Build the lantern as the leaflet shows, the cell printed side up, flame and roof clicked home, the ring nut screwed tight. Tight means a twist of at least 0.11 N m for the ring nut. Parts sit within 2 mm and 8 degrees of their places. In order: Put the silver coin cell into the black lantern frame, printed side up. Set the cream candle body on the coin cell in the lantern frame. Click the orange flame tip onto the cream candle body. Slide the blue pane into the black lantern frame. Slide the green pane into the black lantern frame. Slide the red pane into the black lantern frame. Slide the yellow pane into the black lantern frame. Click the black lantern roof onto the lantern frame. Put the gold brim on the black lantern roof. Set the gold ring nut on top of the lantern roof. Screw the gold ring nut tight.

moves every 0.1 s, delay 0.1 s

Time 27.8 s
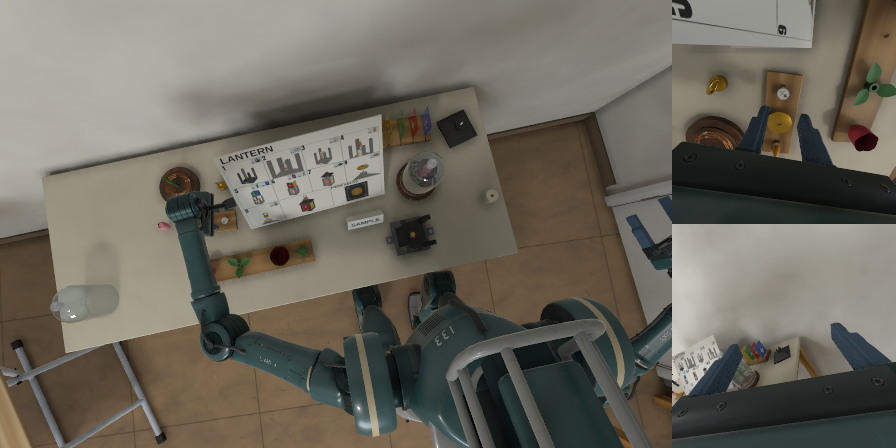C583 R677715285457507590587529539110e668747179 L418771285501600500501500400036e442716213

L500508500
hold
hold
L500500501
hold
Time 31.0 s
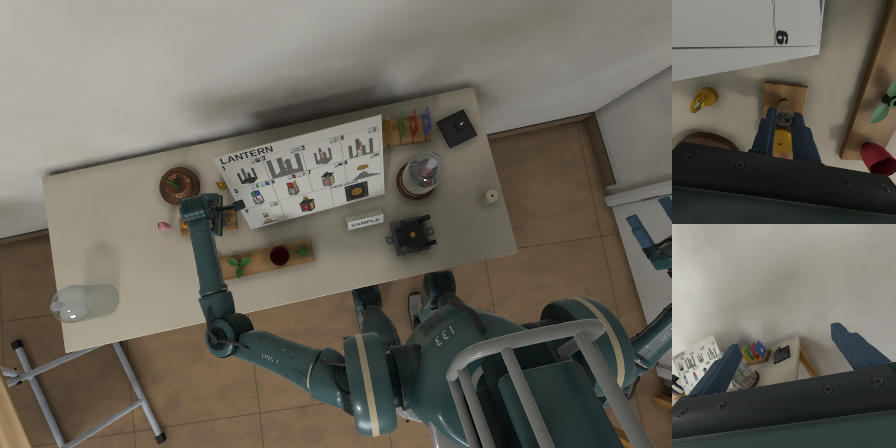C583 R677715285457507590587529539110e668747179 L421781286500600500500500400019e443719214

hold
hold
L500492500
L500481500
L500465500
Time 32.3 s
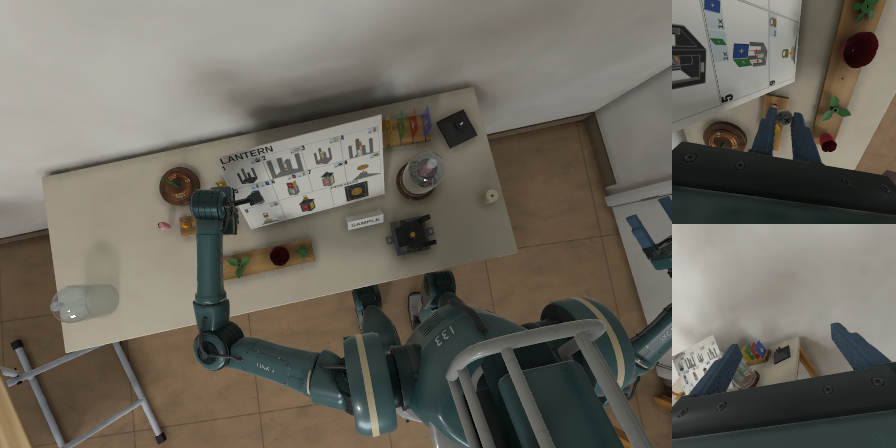C583 R677715285457507590587529539110e668747179 L439751284499600501507501400019e440712210

L558502495499494499500e502503506
L557502495500494499500e503502510
L557501495500493499500e503500513
L557501496500493499500e505501518
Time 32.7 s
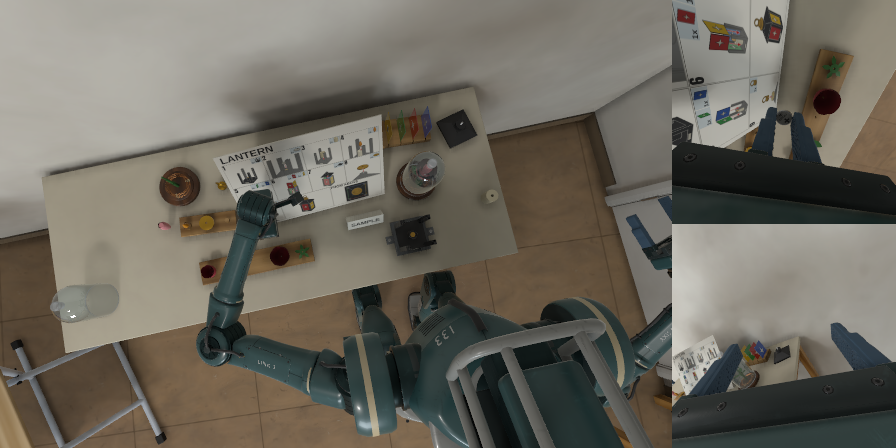C583 R677715285457507590587529539110e668747178 L463751282499600501516501401019e441714212

L557501496500494499500e506498522
L557502495499494499500e508499526
L556501495499494499500e510497530
L556501495500494499500e513495533
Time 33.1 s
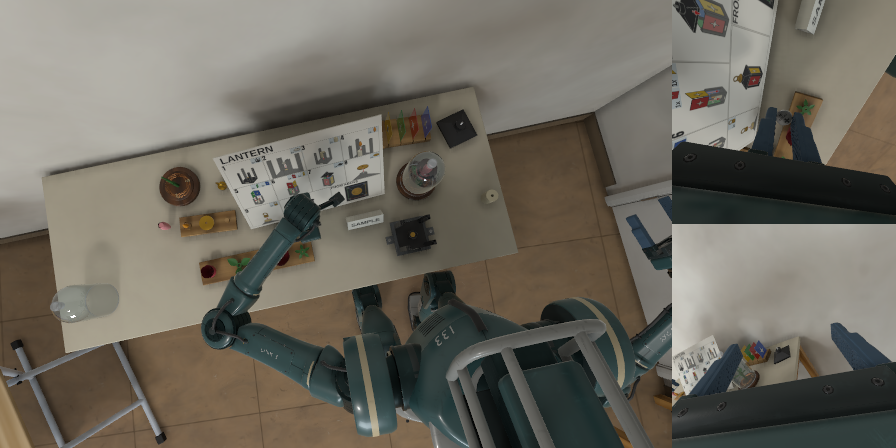C583 R677715285457507590587529539110e668746178 L488751280498600500525501403019e444713221

L556500496500494499500e516494536
L556500496500493499500e522496539
L556500496500493500500e524493540
L556500495500494500500e529491541
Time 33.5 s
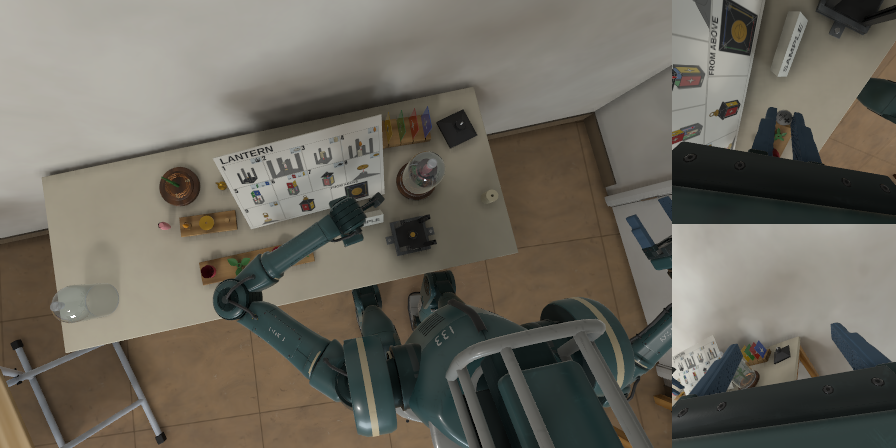C583 R677715285457507590587529539110e668747178 L511751278498600501534501406019e451712236

L556500495499494500500e532492540
L556500496499494499500e538491539
L555500496500494499500e541489536
L553500496500494500500
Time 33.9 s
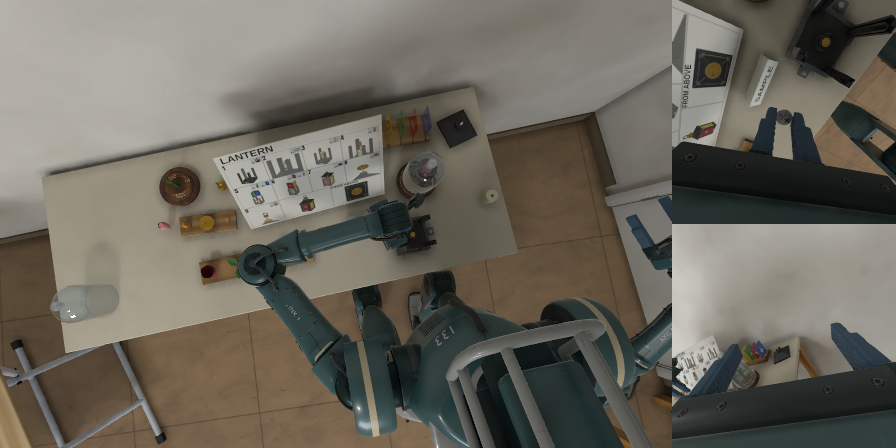C583 R677715285457507590587529539110e668747178 L535751276497600500542501409019e465708254

L549501497500494500500
L537506497500496500500
L525510498500497499500
L512512499
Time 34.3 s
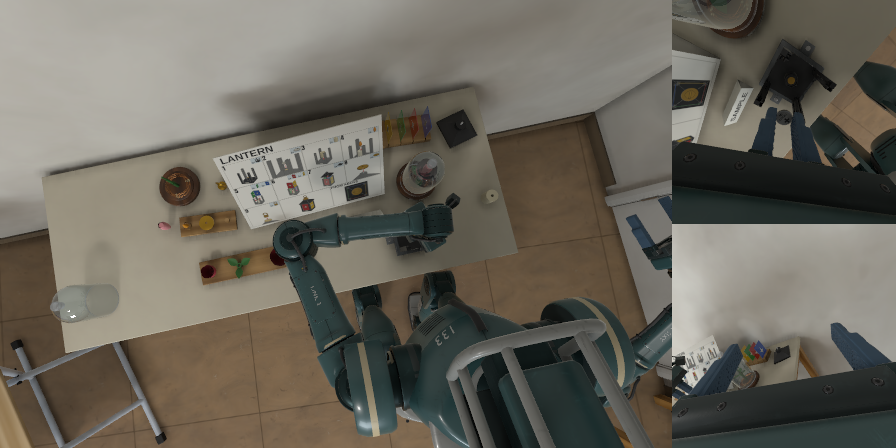C583 R677715285457507590587529539110e668747178 L556752275497600500549502413019e482707265

L503512500
L500508500
hold
L500500500
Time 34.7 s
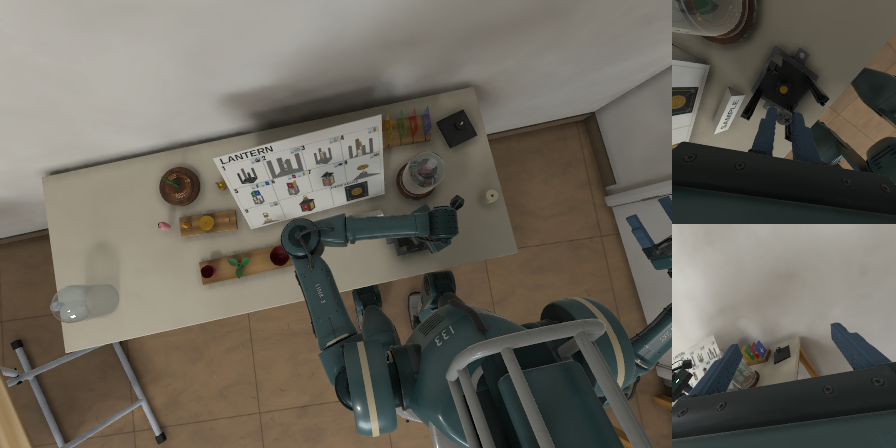C583 R677715285457507590587529539110e668747178 L559756274498600500551501414019e485710265

hold
L500501500
L500508501
L500518501500501501500
L501528501500502501500
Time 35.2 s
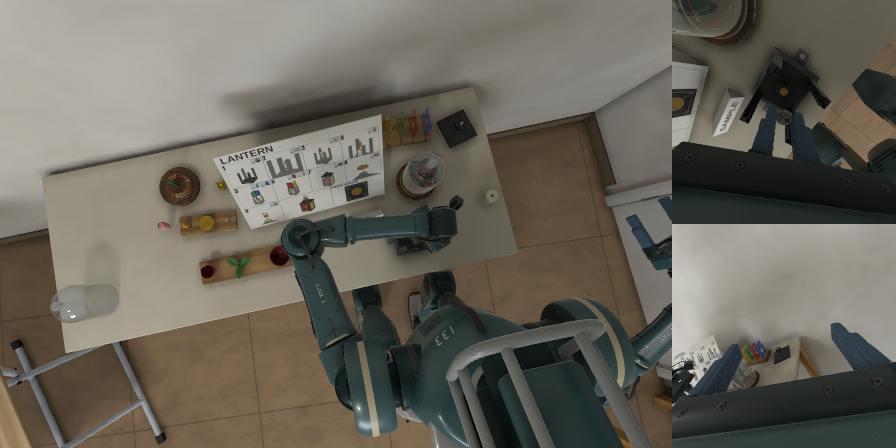C583 R677715285457507590587529539110e668747178 L559759275498600500550501414019e484711265

L502533501501502501500
L501530501
L500522501
L500515501
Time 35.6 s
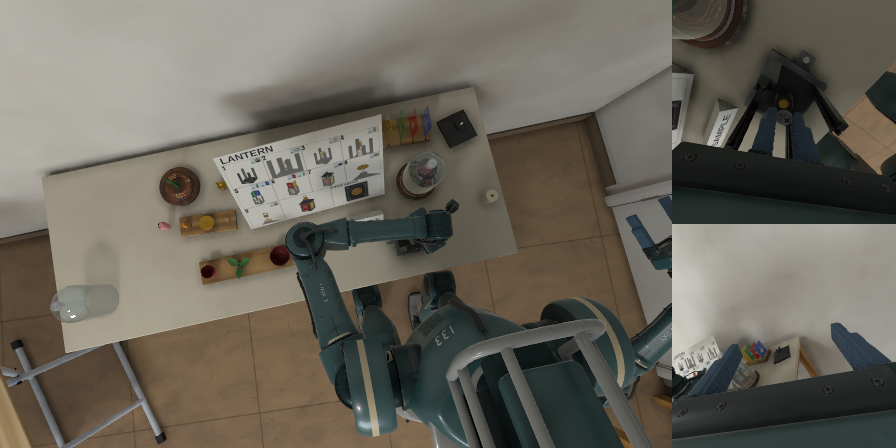C583 R677715285457507590587529539110e668747178 L559770275496600501549503413019e486716264

L500512500
hold
hold
L500500500
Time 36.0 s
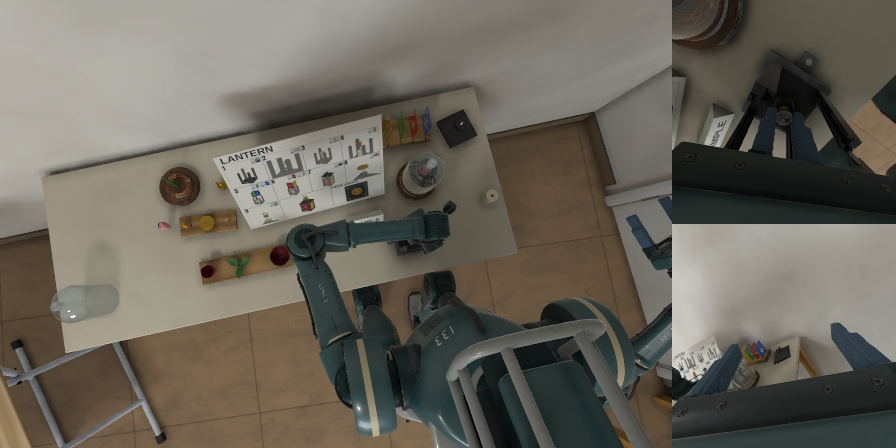C583 R677715285457507590587529539110e668747178 L559775275496600501549503413019e486718263

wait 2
L500502500
L500504500
L500506500
L500506501
L500505501
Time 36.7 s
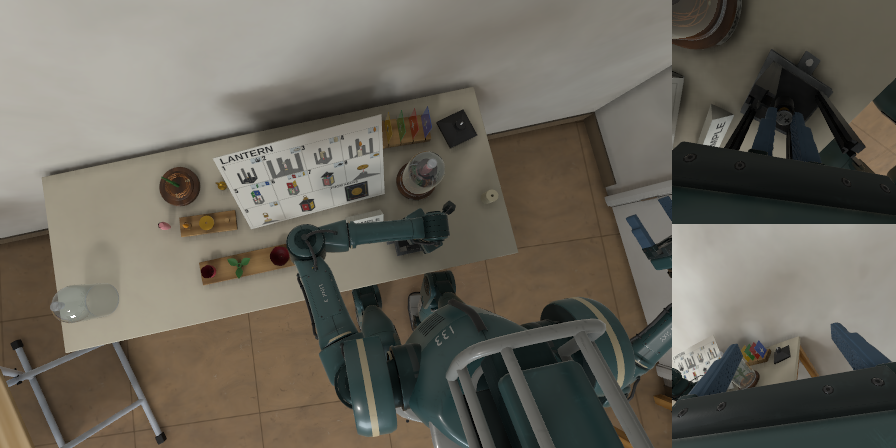C583 R677715285457507590587529539110e668747178 L559776275496600501549503413019e486719262

L500503500500501500505
L500502499
hold
hold
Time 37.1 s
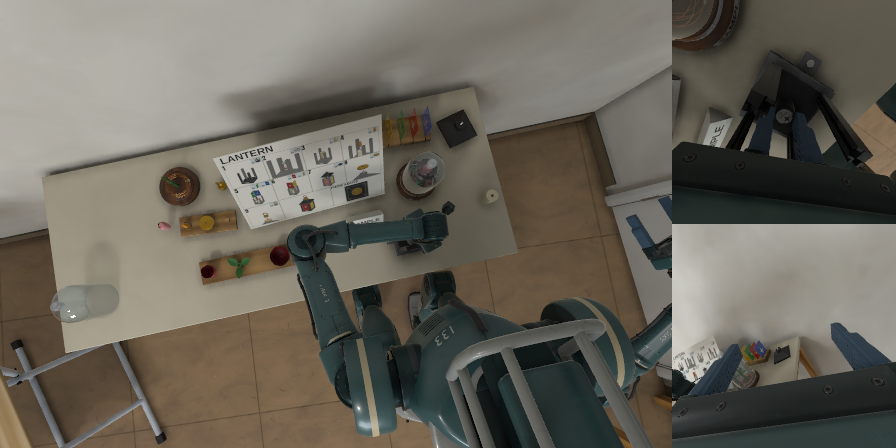C583 R677715285457507590587529539110e668747178 L559778275496600501548503412024e486720262

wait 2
R494506503498500498460 L500492500
R486513506494500496460 L500483500
R475523510489500494460 L500472501
R466532513486500491460 L500467501
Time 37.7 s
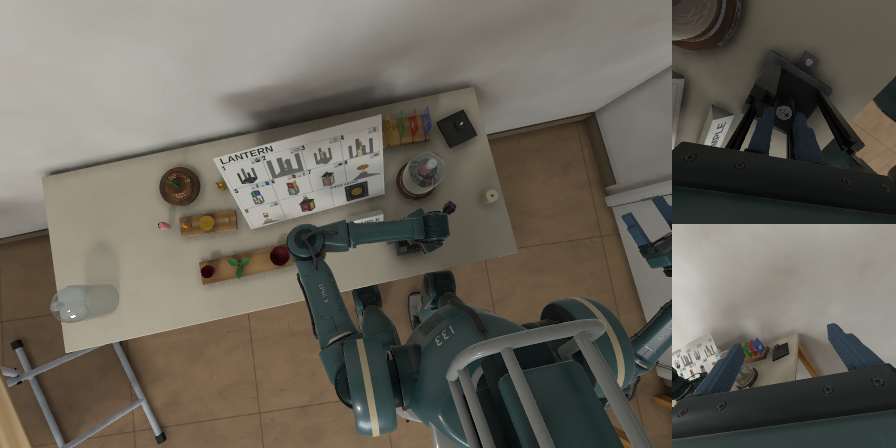C583 R674717286457512590588528538097e668746178 L559775275496600501548503412024e486718263

R461537515484500490465 L499463501
R460538516483501489500 L497464500500499500500
R463538517483501489500e527484516 L490466499501497498500
R466538518484500490500e527491530 L481469499503495496500
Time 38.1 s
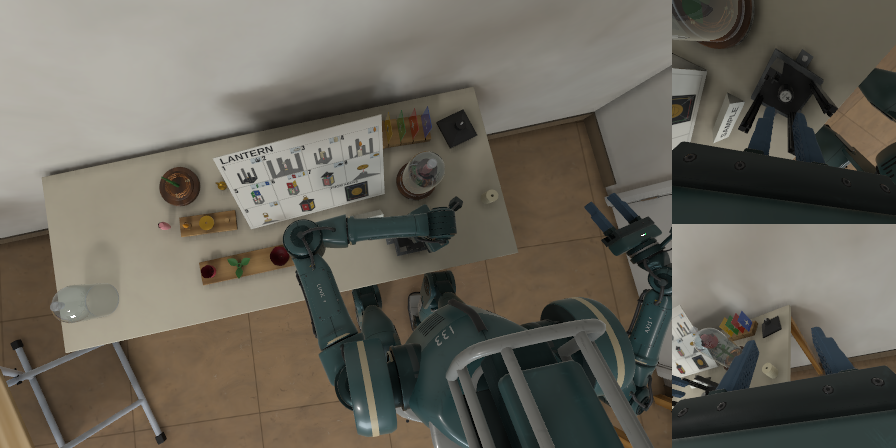C583 R659732292461537585592524532061e675738176 L559760275496600501548503412024e485711265

R467538519484500490500e528494542 L468477499505492494500
R466537518483500489500e528494553 L458485498506489492500
R463532514483500489500e525492560 L451491498507487491500
R464527508483500490500e519489564 L448495498508486491500
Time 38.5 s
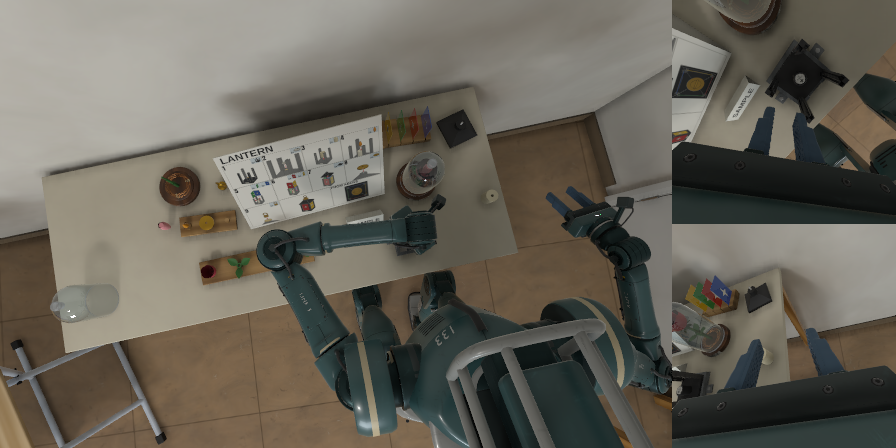C583 R646746299467558575594518527053e687735193 L549750275503600507556504417024e469707257

R470521502484500491500 L446498498509486491500
R477516499485500492500 L446499499509486491500
R483512499484500493500 L446499499509486491500
R486509500483499493500e494498549 L445499499510486492500
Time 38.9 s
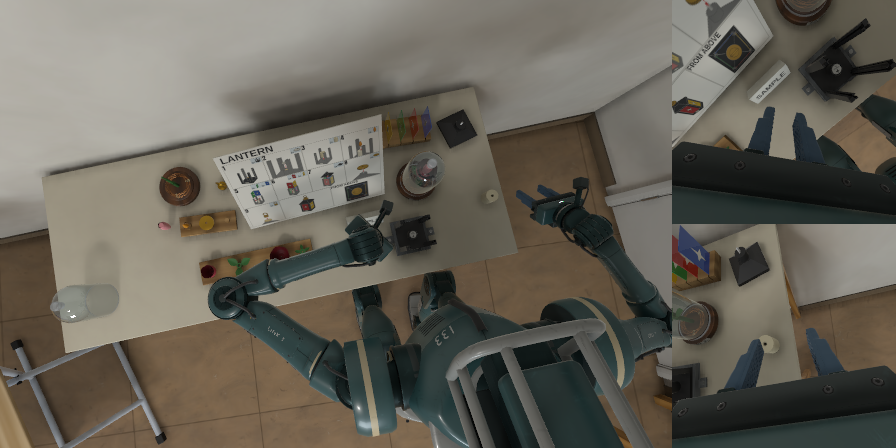C583 R631757302478579557597510524053e694730217 L523748275516596523574504433024e446706231

R487508501482499493500e484509547 L445498499511487493500
R486508501481498493500 L445498499511487493500
R486507501481497493500 L444498499511486493500
R486506501482497493500e473508541 L443498500511486494500
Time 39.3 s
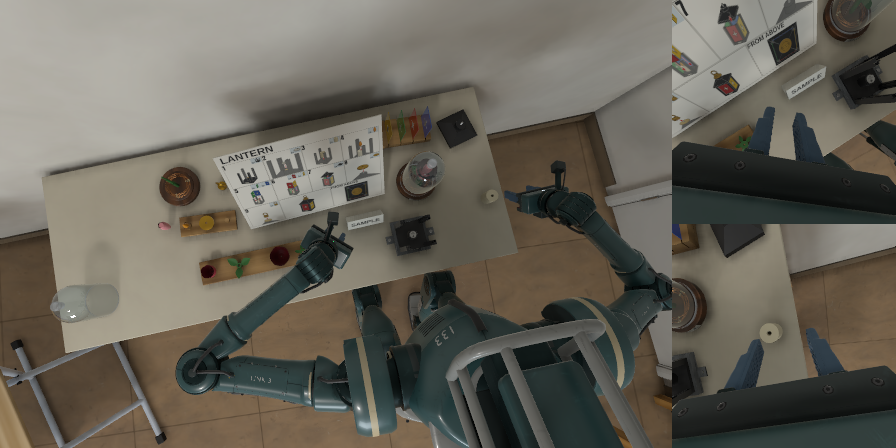C583 R626761303487593534597505523053e688732238 L500748274521589541586503449024e436697197

R486506500483498493500e476501538 L443497500512486495500
R487506501484498494500e479496534 L443497500512486495500
R490508501487498495500e484496525 L442497499513486495500
R493510500490499496500e488498516 L443497499513486495500
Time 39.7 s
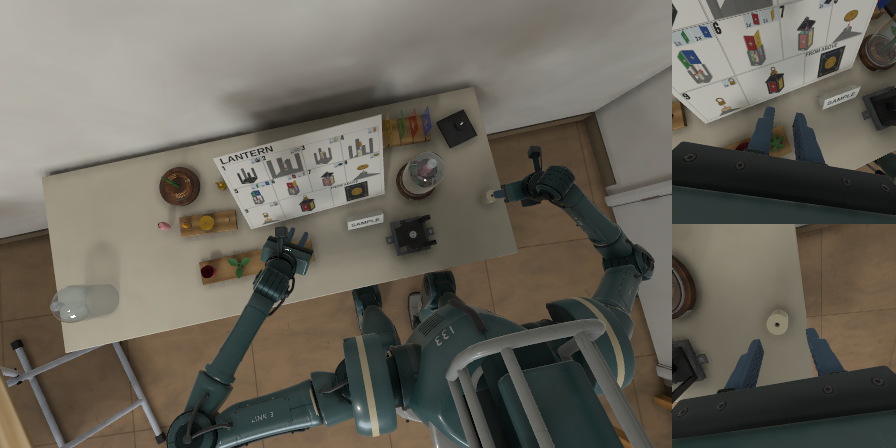C583 R620763303496600509597501526053e678733254 L475747274518579559595502468024e439684173

R496512500e495499507 L449497499511487496500
R499512500e501498501 L456497500509489498500
R501508500500500500500e503498498 L468498500507492499500
L480499499505495499500
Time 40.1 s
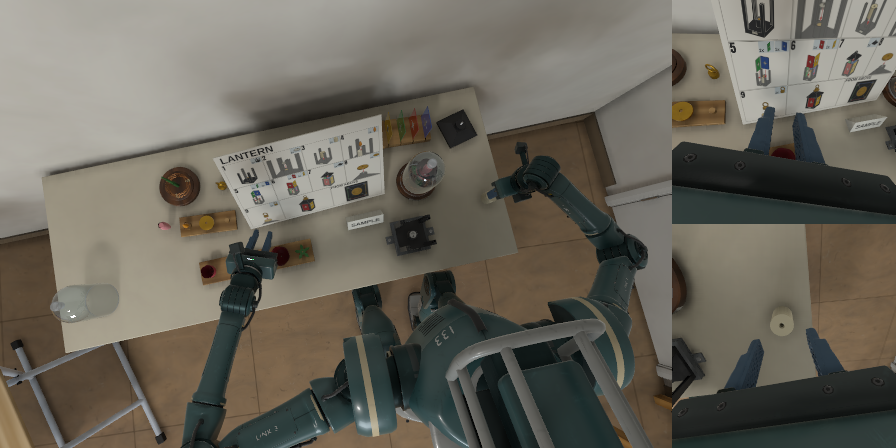C583 R618768303500600500596500527053e675733258 L454746274510568573599500486024e443678164

L491500499
hold
hold
hold
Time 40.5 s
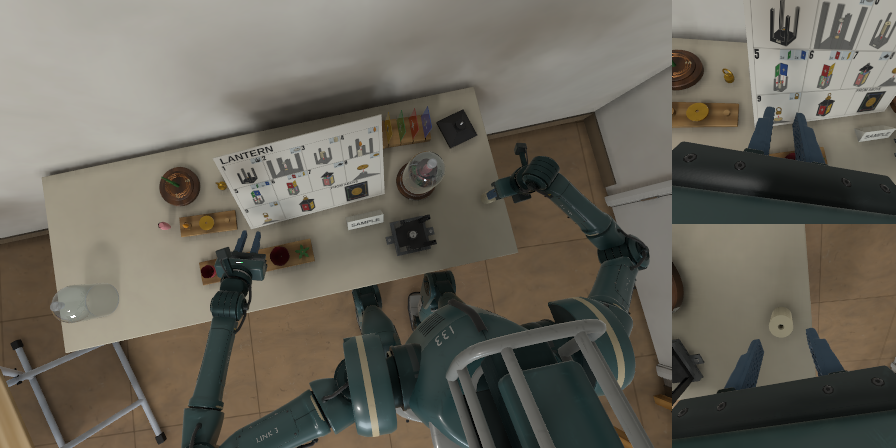C583 R618769303500600500596500527053e676732258 L448746274508564576600500490024e444677163

R499507500e503497500
R498514500e505495500
R498521501501500500500e503499498
R498524501
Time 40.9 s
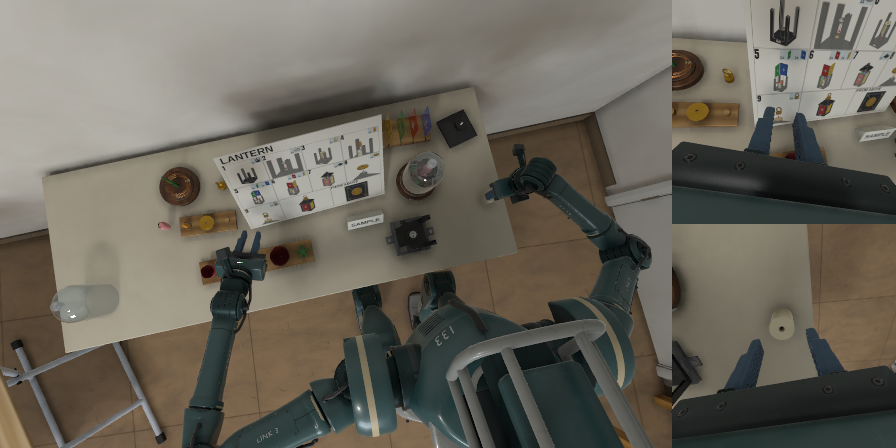C583 R618772303500600500596500527053e676731258 L448746274508564576600500490024e444678163

R499522500501500500500
R499517500
R500512500
R500509500
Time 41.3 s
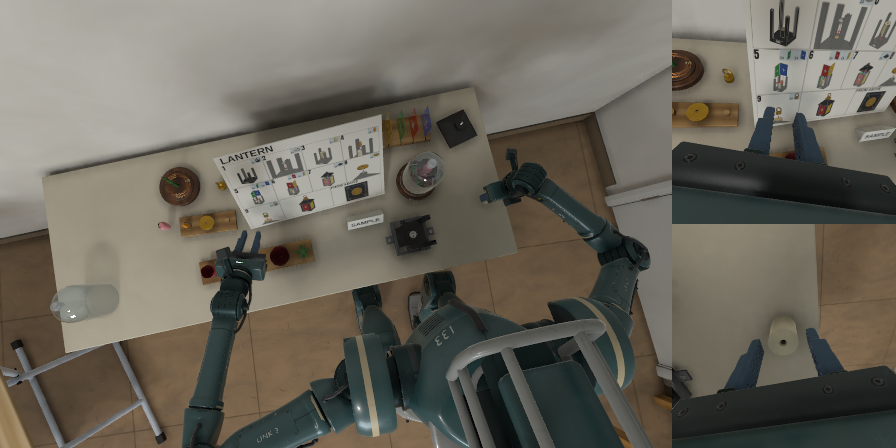C583 R617781303500600501596500527053e676733256 L448746274508564576600500490024e444678163

R500505500
hold
hold
R500500500500500500497
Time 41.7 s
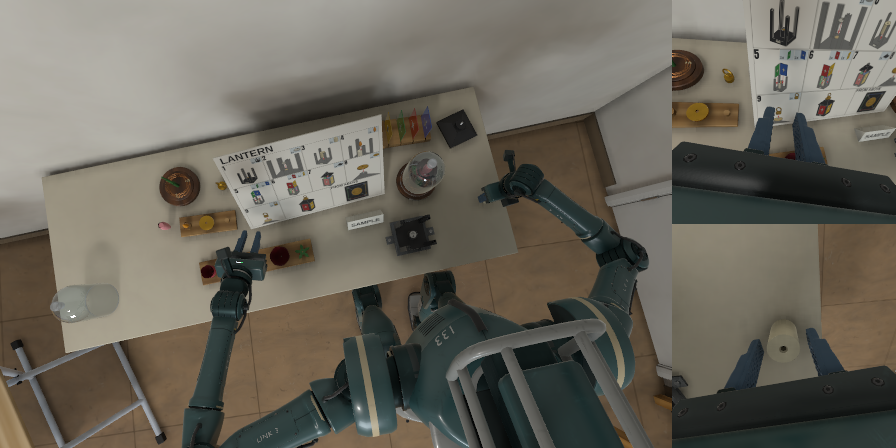C583 R617783304500600501596500527053e676734256 L448746274508564576600500490024e444678163

hold
R500500500500500500497
hold
R500500500500500500497
